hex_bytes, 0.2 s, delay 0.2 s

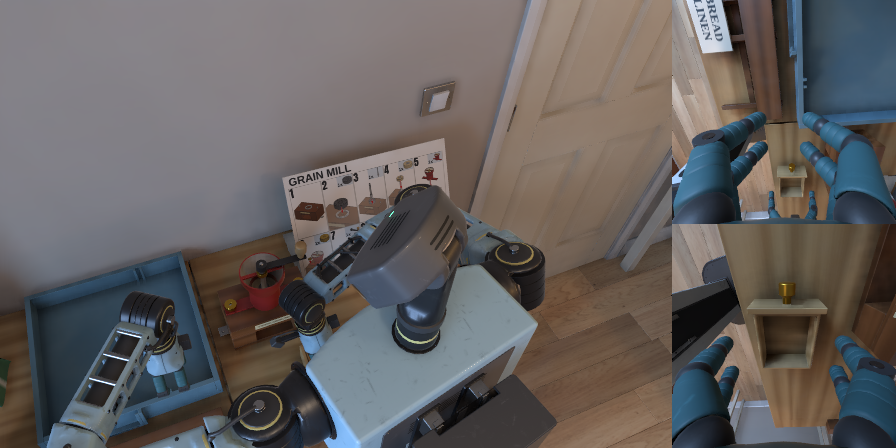R -6 1181 619, 19 98 6, -32 0 95, 106, tips 19 -61 131, 19 61 131, -19 60 131, -19 -60 131. L -290 1065 505, 0 100 0, -29 0 96, 36, tips 19 27 131, 19 -26 131, -19 -26 131, -19 26 131. Base. Camera 1274, 1 77 64, 100 -2 0

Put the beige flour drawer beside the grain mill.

80E8018038008008000D4800800800800800800800800800800800800800800800800800800AB8800800800800800800800800800800800800800800800
